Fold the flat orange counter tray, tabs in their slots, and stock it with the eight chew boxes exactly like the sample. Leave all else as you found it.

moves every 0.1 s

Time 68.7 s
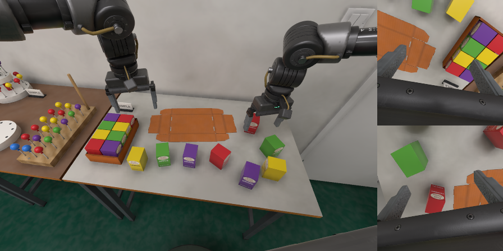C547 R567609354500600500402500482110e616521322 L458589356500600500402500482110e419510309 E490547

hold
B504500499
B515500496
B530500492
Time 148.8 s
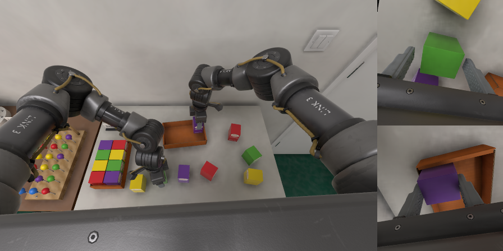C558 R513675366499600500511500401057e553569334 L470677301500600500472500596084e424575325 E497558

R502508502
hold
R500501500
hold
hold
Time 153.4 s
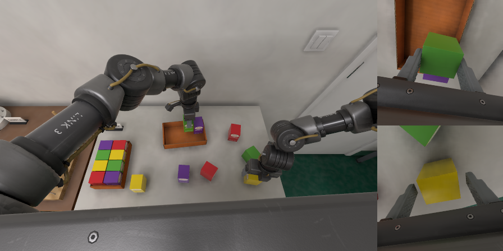C558 R571677300500600500599500484085e624575313 L501668364500600500489500599057e465567324 E497558

L502518502
R500500500 L502518503500500500500e520523485
L502517503e523524483
L503513502e516514488
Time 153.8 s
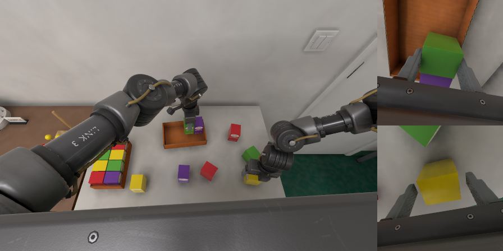C558 R571678300500600500599500484085e624575312 L502675365500600499489501599057e472575318 E497558

L502508502e506502497
L500505501e500497501
hold
hold
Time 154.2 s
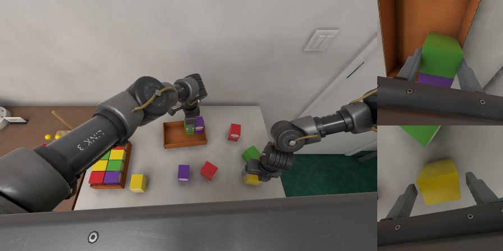C558 R572677300500600500599500484085e624575313 L502677365500600500489500599057e474576317 E497558

hold
R500500500500500500470 L500499500500500500516
hold
hold
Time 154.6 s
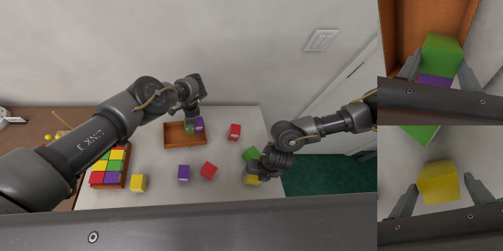C558 R571677300500600500599500484072e624575312 L502677365500600500489500599057e474576318 E497558

hold
hold
hold
hold
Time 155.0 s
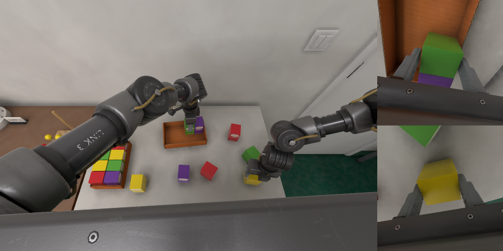C558 R571677300500600500599500484057e624575313 L502677365500600500489500599071e474576318 E497558

hold
L499498499
L499487500e493489507
L499474500e486479514
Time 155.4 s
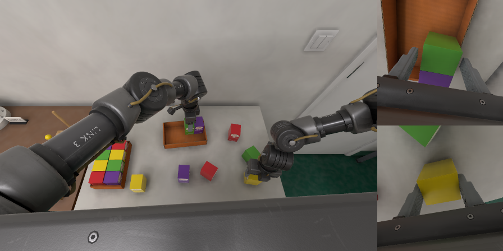C558 R571678300500600500599500484057e624575313 L502673365500600500489500599073e473574319 E497558

L498469498500502500500e479475516
R499498500 L495472494500505500500e474478517
R495492504500501500500 L485482482499516500500e458483517
R490484508500503500500 L476490470499527500500e445485516
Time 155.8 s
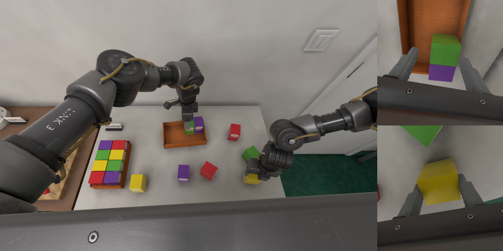C558 R570676301500600500599500483057e623574313 L498664361499600500504500600073e460565326 E497558

R480471514500506500500 L469495462500536500500e444485514
R471459520500509500500 L467497460500542499500e452481510
R465456525500512500500 L468499461499546500500e462482506
R462461528500515499500 L472499465499548500500e469483503
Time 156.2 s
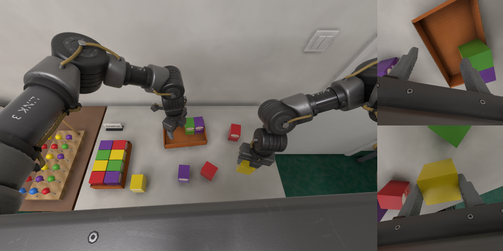C558 R559660310499600500595501470057e614565323 L486663346500600501559500581073e441558330 E497558

R458470531500518499500 L475499468499550500500
R455477534500521500500 L475497469499550500500e475490501
R452487535500524500500 L475497469499550500500e476492500
R450493537500525500500 L475495470500550500500e472499498
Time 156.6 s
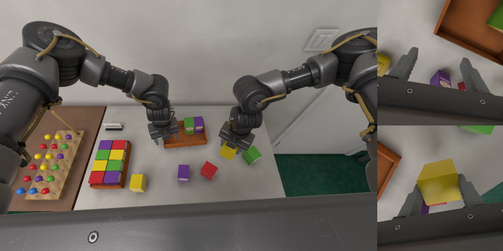C558 R540652323500600500582500443057e596556333 L476661333500600500597500523073e430553330 E497558

R447497538500527500500 L476494470500550500500e475496498
R447499539500528500500 L475494469499548500500e476492498
R446500539500528500500 L474492467499543500500e473496496
R447499540501528501500 L472491466500536500500e470500494
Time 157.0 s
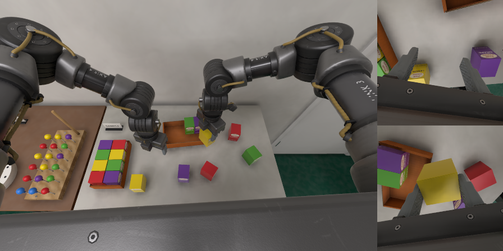C558 R519652339500600499554499416057e575556337 L466658320500600500592500460073e419551329 E497558

R447500539501528501500 L476494469500526500500e477500495
R448501538501527500500 L481496477500516500500e487498496
R449503538501523500500 L490496488500508500500e492497498
R453506536501519500500 Le497499499
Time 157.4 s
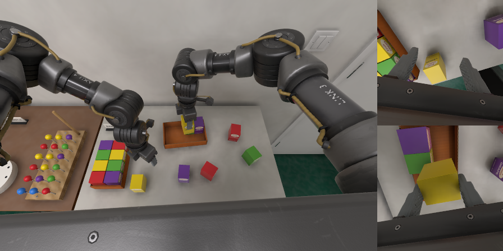C558 R498653355500600499521499402057e553559336 L459657312501600501581500442073e412551328 E497558

R463507529501513500500
R474506521501508500500 L501500500499500501500
R486505511
hold
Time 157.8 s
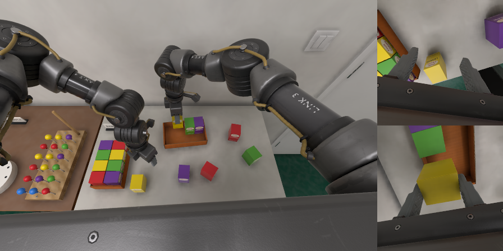C558 R488655362500600499511499401057e535562331 L460657312500600500581500442073e413551328 E497558

R501500501
hold
hold
R500503500
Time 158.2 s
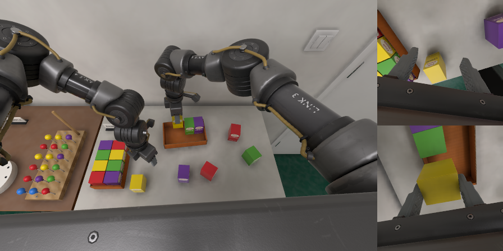C558 R488655362500600500511500401057e534562331 L459657312500600500581500442073e413551328 E497558

R500507500
R501512500
R502516500500500501500
R503518500
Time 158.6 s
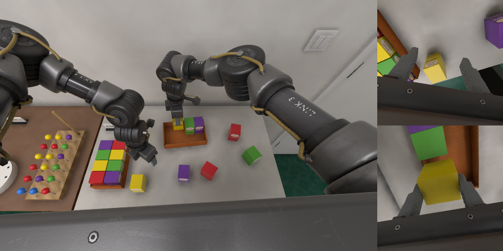C558 R489660362499600500511500401057e534565330 L459657312500600500581500442073e413551328 E497558

R503518500
R502518501500499500500
R501518501
R501518501
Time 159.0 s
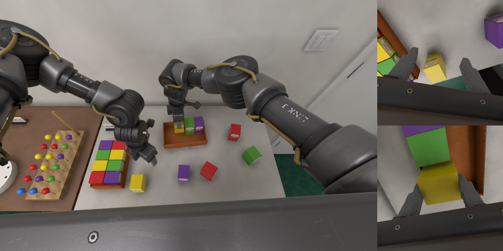C558 R489668363499600500512500401057e532570328 L459657312500600500581500442073e413551328 E497558

R503517502
R503517503
R502517504
R502514503
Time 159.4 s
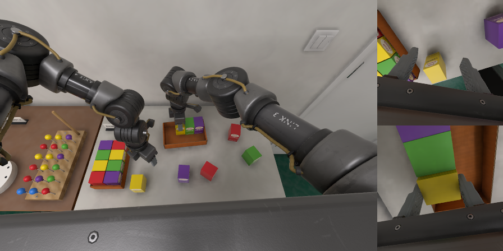C558 R490675364499600500512500401057e528576325 L459657312500600500581500442073e413550328 E497558

R501509502
hold
hold
hold
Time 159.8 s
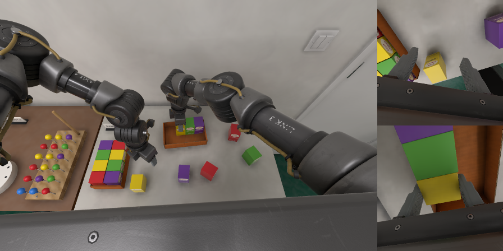C558 R491677364499600500512500401057e526578323 L459657312500600500581500442073e413551328 E497558

hold
hold
R501500500
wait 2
R501500500500500500516 L500500500500500500511
hold
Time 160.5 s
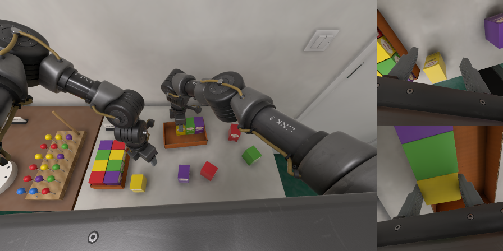C558 R491677364499600500512500401057e526578323 L459657312500600500581500442075e413551328 E497558

hold
hold
hold
R500491500
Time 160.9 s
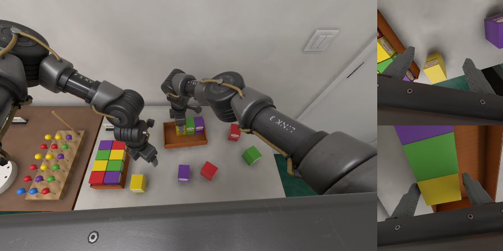C558 R491677364499600500512500401073e527578323 L459657312500600500581500442084e413551328 E497558

R500477500
R502469500 L506500499
R504470499500498501500 L514501499
R519477497500493500500 L528503497
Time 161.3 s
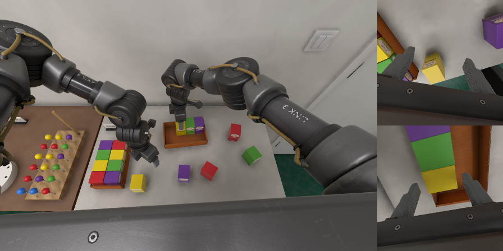C558 R492667364499600500513501401073e535570329 L462657312500600500581500441084e415551328 E497558

R540486495500485500500e553480520 L543504496
R557494493500477500500 L554505495
R564498492499470500500 L558506495501499500500
R565499492499464500500 L558506494
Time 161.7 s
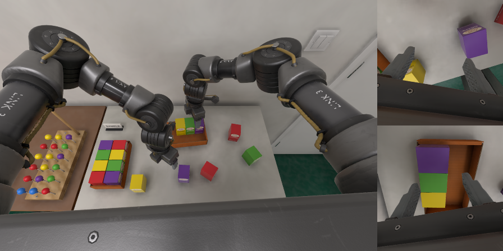C558 R511663362499600501541501409073e558563336 L481659310500600500581500442084e435555330 E497558

R563499491500460500500 L557506494500499500500
R563499491500457499500 L556506494
R562500491500456499500 L556506494500499499500
R562501492500461499500 L555506494e544517487
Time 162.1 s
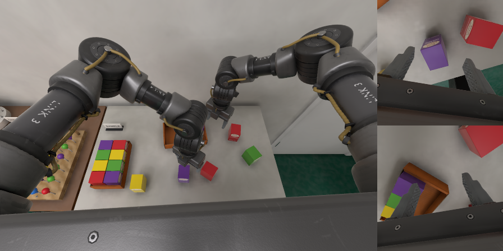C558 R537663359500600500585501447073e581556336 L504662308500600500582500443084e456560328 E497558

R560502492500468500500e551495489 L553505495e542517485
R550503494499477500500e545504487 L543504496
R535503496499487500500e533506489 L530503497e524509489
R520501497500494499500 L516502498e513508493
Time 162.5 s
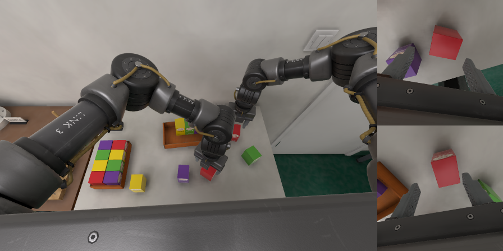C558 R557664356499600500598501478073e598556332 L521663307500600500582500443084e470565322 E497558

R507500499500498499500 L505501499e504505497
Le499502500
R499500500500500500500
R500500500
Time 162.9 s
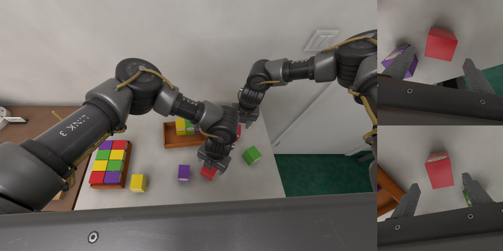C558 R559664356500600500598500480073e601556331 L524664306500600500582500443084e472567321 E497558

L501500500
L500504500
L499509500
L499517500
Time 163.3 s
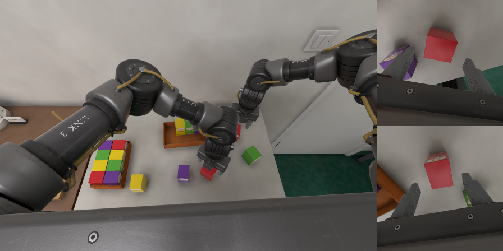C558 R559664356500600500598500480073e600556331 L523665306500600500582500443084e471568321 E497558

L500522501e500521494
L500524500e499527492
L500522500e498523493
L499516500e499515495
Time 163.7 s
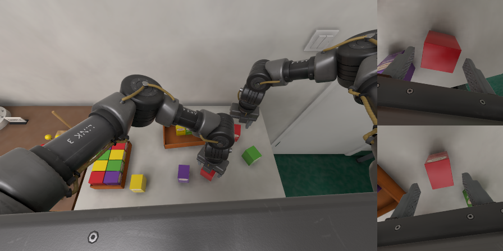C558 R559664356500600500598500480073e600556331 L523675306500600500582500443084e471577318 E497558

L499510501e500512496
hold
L500501500
hold
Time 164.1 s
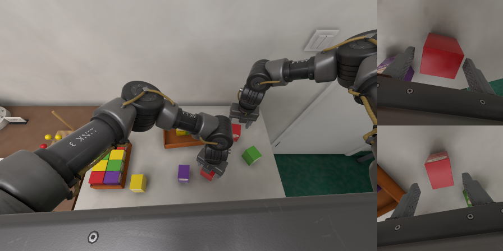C558 R559664356500600500598500480073e600556331 L523677307500600500582500443084e471580317 E497558

hold
L500500500500500500471
hold
hold
hold
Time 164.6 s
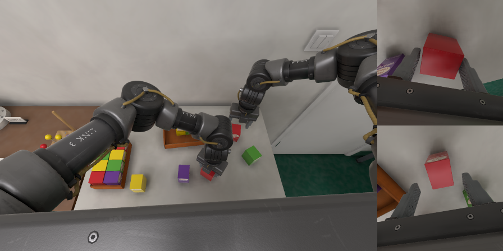C558 R559664356500600500598500480073e600556331 L523677307500600500582500443059e471580317 E497558

hold
hold
L499498501
L495492504500501500500
L490482510500503500500
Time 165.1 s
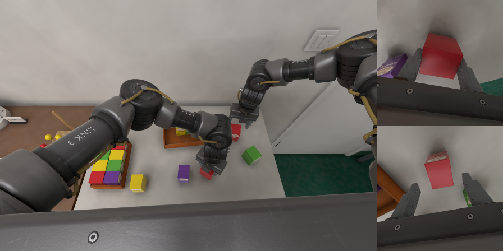C558 R559664356500600500598500480073e600556331 L522675308500600500582500442056e470579318 E497558

L484468519500506500500
L479459525500508500500
L474455529500510500500
L472459531500512501500
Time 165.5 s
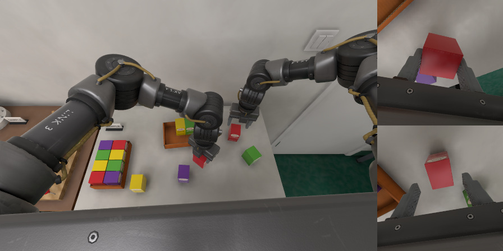C558 R559664356500600500598500480073e600556331 L513659318500600500574500433056e461567325 E497558

L469468536500516501500
L466480539500520500500
L462490544500524500500
L460497546500527500500
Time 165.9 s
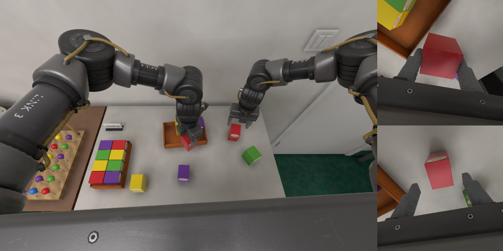C558 R559664356500600500598500480073e600556331 L499652334500600500551500414057e447556330 E497558

L459500547500528500500
L460501546500526500500
L462503543500521500500
L465505540500516500500
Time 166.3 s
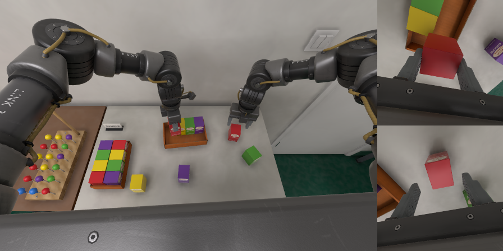C558 R559664356500600500598500480073e600556331 L483653353500600500521500402057e437552331 E497558

L474506531500511500500
L483504520501506500500
L492502509
hold
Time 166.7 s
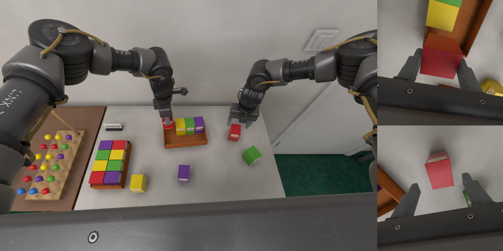C558 R559664356500600500598500480073e600556331 L477654360500600500513500401057e435552330 E497558

hold
hold
hold
hold
L501500500
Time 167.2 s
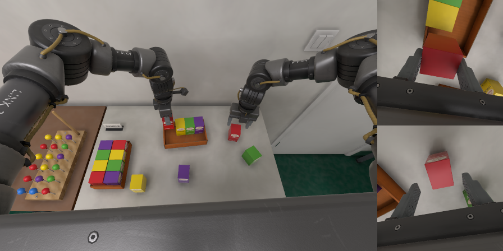C558 R559664356500600500598500480073e600556331 L477654360500600500513500401057e435552330 E497558

hold
hold
hold
R500503500 L500503500
R500508500 L500507500
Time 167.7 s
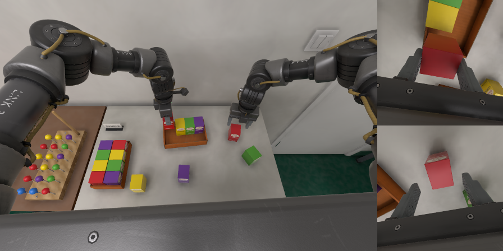C558 R559664356500600500598500480073e600556331 L478655360500600500513500401057e435552331 E497558

R500516500 L500512500499501500500
R500522500 L500515501
R500525500 L500518501
R500522500 L500519501
